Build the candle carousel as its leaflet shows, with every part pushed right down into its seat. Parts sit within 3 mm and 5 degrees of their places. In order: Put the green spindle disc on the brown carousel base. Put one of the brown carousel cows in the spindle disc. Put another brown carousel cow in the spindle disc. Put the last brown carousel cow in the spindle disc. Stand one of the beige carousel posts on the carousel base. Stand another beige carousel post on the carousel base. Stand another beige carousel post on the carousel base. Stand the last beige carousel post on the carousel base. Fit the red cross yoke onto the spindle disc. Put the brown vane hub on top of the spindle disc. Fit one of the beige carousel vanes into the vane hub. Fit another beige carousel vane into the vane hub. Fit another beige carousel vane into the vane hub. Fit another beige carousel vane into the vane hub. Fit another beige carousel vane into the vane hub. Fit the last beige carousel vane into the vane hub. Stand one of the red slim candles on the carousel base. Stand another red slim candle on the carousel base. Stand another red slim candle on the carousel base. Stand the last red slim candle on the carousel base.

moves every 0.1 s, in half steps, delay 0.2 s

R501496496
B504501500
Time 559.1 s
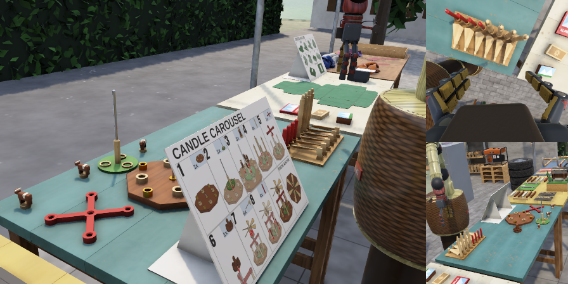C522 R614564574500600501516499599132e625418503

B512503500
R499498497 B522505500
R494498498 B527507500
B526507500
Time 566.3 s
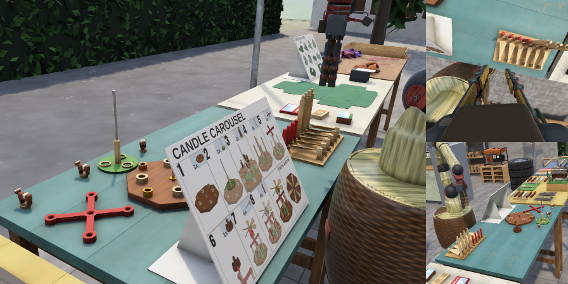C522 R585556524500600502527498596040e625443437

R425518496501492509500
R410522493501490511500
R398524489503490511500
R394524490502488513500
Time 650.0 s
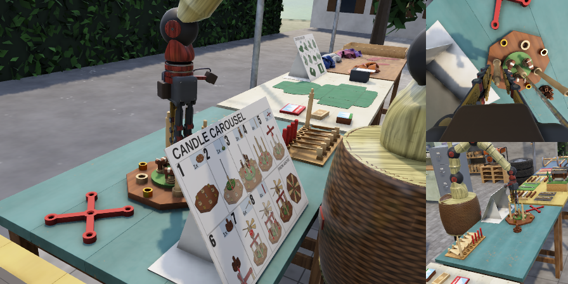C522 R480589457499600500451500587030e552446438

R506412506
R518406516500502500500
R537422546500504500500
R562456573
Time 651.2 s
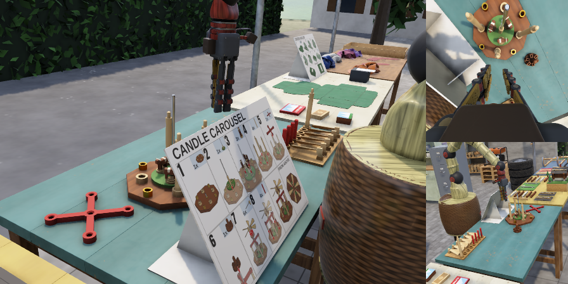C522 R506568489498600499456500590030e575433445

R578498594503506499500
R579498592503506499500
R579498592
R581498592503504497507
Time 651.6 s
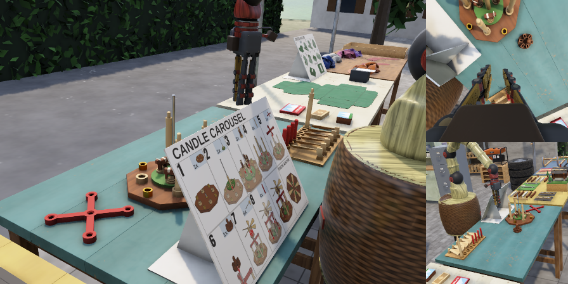C522 R521568508498600499459500591030e580433451

R581498592503506497500
R579498592503506499500
R579498592
R581498592503504499500
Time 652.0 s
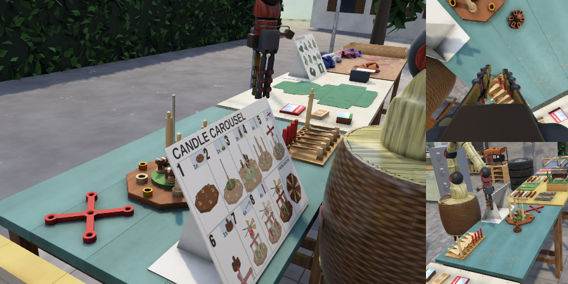C522 R537568527499600500462500593030e584434459

R582498590501506498500
R579498592501506498500
R579498592503506499500
R581498592
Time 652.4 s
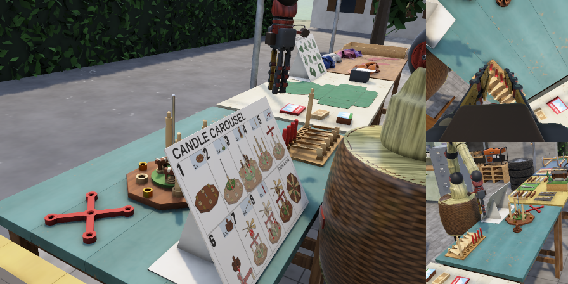C522 R552568546498600499465500594037e588437469

R582498590503504499500
R579498592503504499500
R579500592503506499500
R579500592503506499500
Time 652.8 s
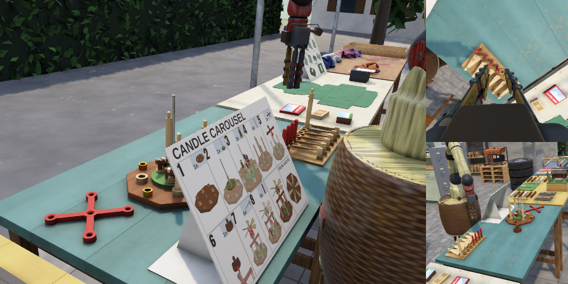C522 R568568565498600500468500595037e592441480

R579502592503506499500
R578504589
R572510581503504499500
R563514570503504499500
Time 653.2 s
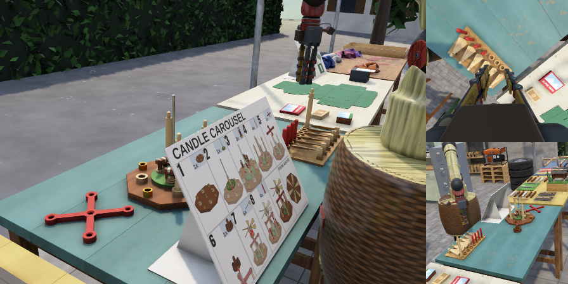C522 R583568584499600500472500596037e597448493

R546522547
R528524528503502499500
R513518511
hold
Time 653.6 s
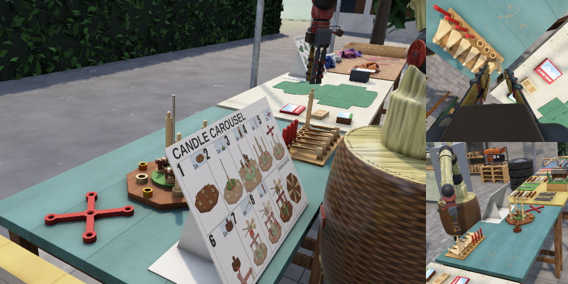C522 R596572599499600500474500597037e602457504

hold
hold
Re500520506
hold
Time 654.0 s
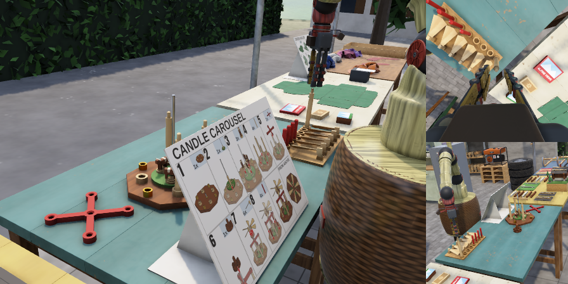C522 R597574600499600501475499597037e603459505

hold
hold
hold
hold
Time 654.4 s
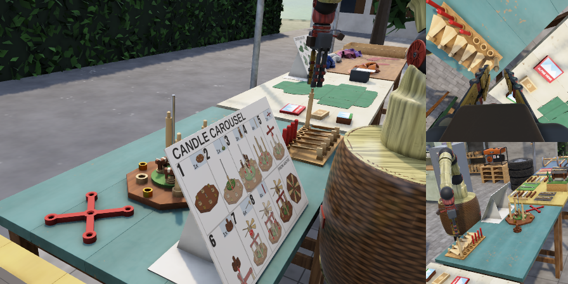C522 R597574600499600501475499597037e603460505

R502494494
hold
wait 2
R501520496
R501544496
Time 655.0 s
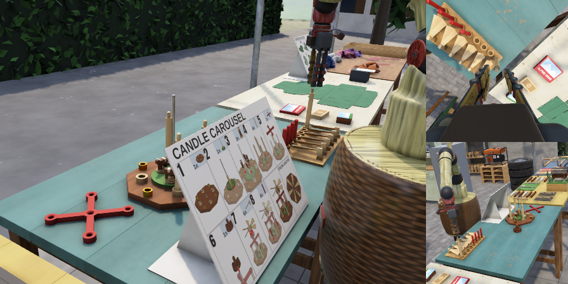C522 R597574600499600501475499597037e603459505

R501566496
R501566498500500500463
R501556496
R501538496
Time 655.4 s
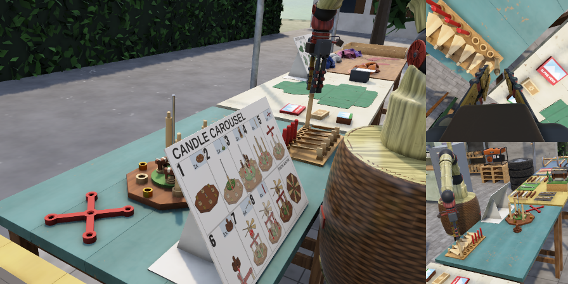C522 R597582600499600501475499597037e603463507

R501518496
hold
hold
hold
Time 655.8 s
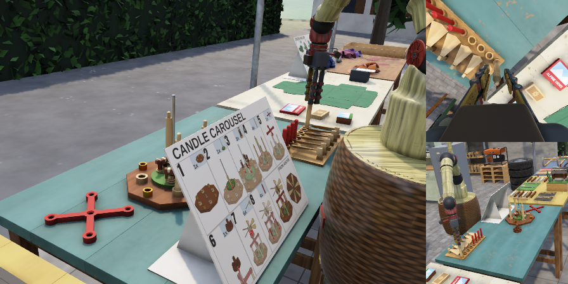C522 R597592600500600500475500597035e602467510

hold
hold
hold
hold
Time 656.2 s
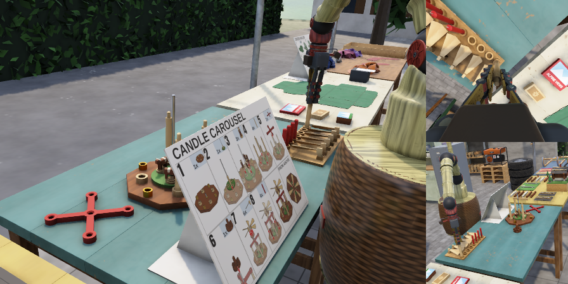C522 R597592600500600500475499597017e602467510

R501472496
R494448492
R472432472
R446440446
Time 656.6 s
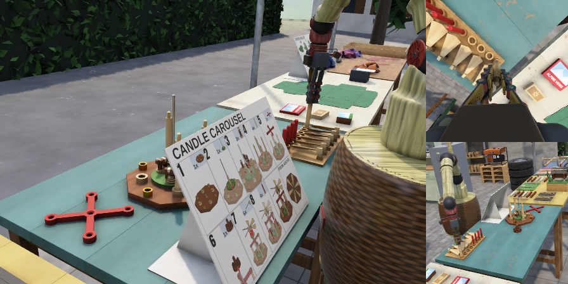C522 R597591600500600500475500597016e602467509

R427450429
R420458425
R417466426
R418470424
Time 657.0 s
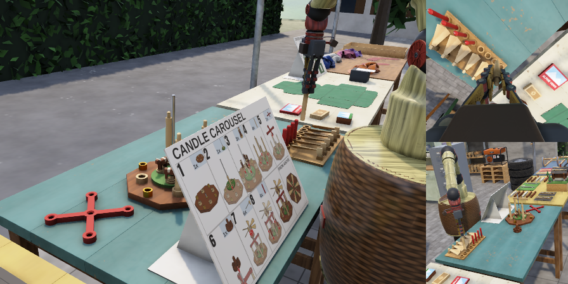C522 R587579591500600501475499597016e598456500

R418472422
R418470422
R416472422
R416472424
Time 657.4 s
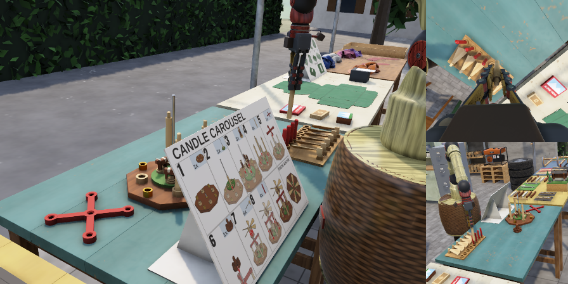C522 R570573576500600501475499597016e592448489

R416472424
R416470424
R416472422
R416472422
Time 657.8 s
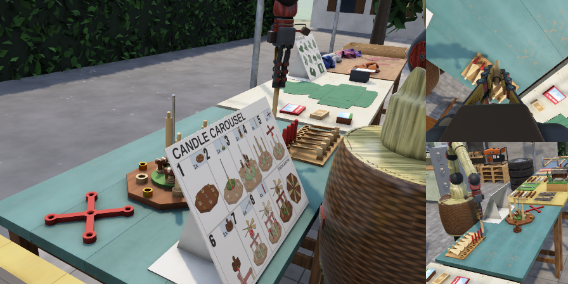C522 R553568561500600501475499597016e586442478

R416472424
R416470424
R415470425
R416472424
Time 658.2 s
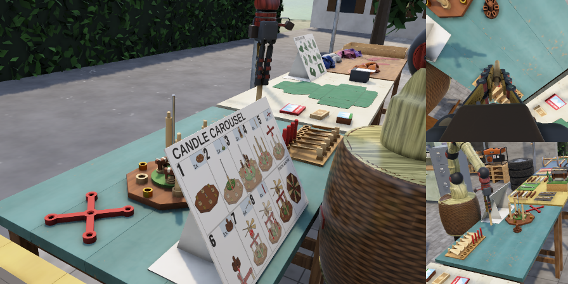C522 R536563545500600501475499597016e581437468

R416472424
R416472424
R416472424
R416470424
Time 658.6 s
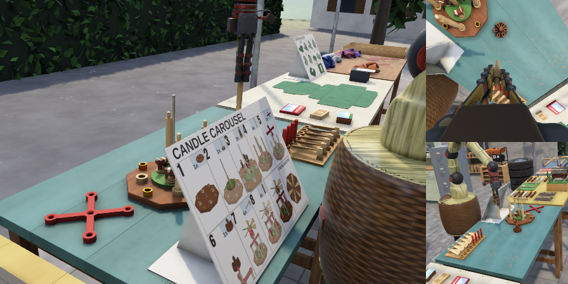C522 R519558530500600501475499597016e577435460

R416470424
R414470423
R416472424498500499500
R416474424
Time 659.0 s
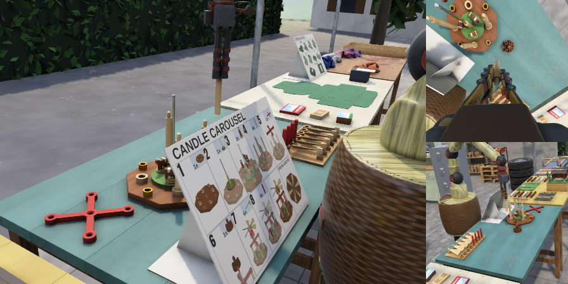C522 R501553514500600501475499597016e572433454

R416472424
R416472424
R416476424
R414486423
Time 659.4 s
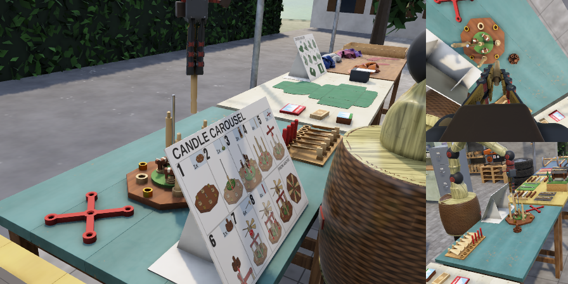C522 R484548499501600500475500597016e565434449

R416504424
R421526427
R432554437
R449580451
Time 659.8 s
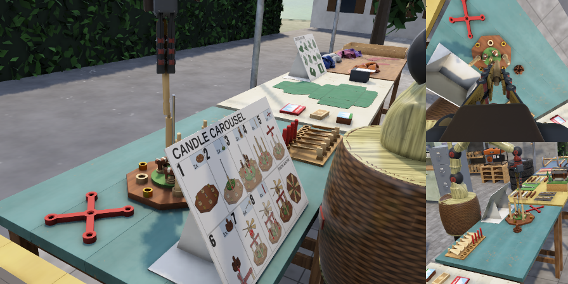C522 R467545483501600500475500597016e556436445

R468598468
R482604484
R494600494
R503590499
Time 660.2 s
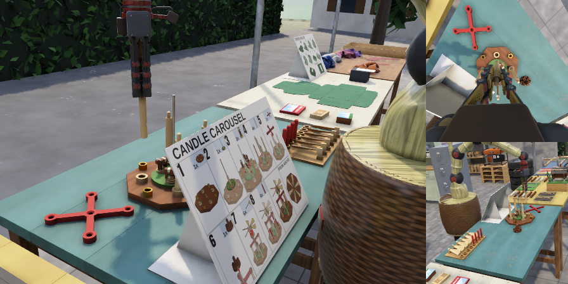C522 R455560472501600500475501597016e544444444

R504570501
R506552502
R504526501
R504508501
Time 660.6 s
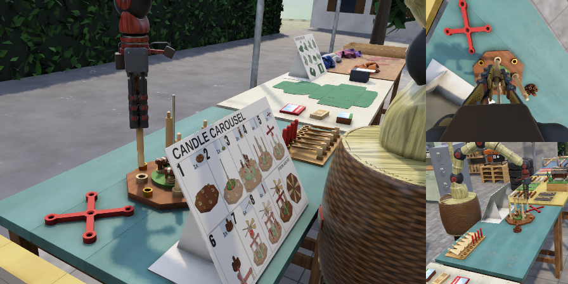C522 R454579471501600499475501597016e538452445

hold
hold
hold
hold
